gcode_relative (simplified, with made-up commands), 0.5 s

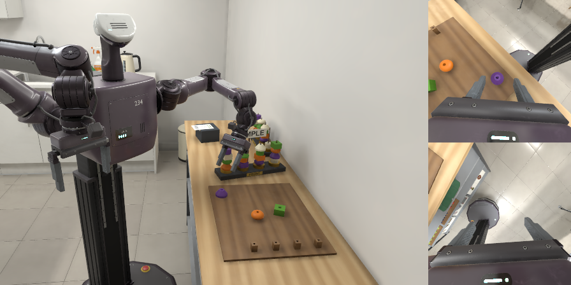R 332 -293 318, 0 0 -100, 0 -100 0, 110. L 336 292 129, -1 -58 -82, -100 2 0, 62. Base. Camera 994 -640 702, -57 73 -38, 78 62 3

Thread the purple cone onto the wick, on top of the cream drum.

T1 G91 G1 X0.3 Y-0.3 Z-0.2
T2 G91 G1 X2.9 Y-21.0 Z-52.8 A-0.1 B0.1 C-7.5 S62.0
